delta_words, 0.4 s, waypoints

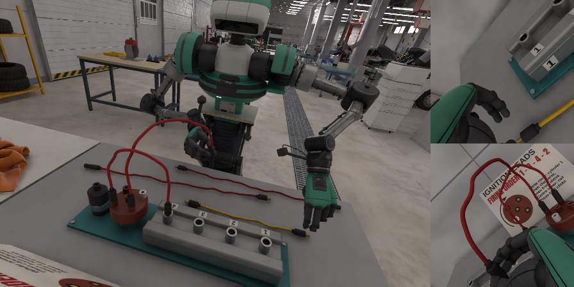R 22 341 549, 70 20 -69, -70 0 -71, 12, tips 16 34 124, 24 62 125, 5 60 125, -10 43 56, -22 42 51. L 323 449 418, 16 99 -4, 26 0 97, 32, tips 15 -23 124, 24 -70 125, 7 -71 125, -10 -40 66, -22 -39 60. Base. Camera 523, 6 48 88, 99 -11 0

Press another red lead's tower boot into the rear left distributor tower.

R right 26 down 1 near 86 tipaway 4 cw 11 tipleft 3 close 12t503529487i497484494m500488495r500500500l501499501 L right 0t500500500l500500500
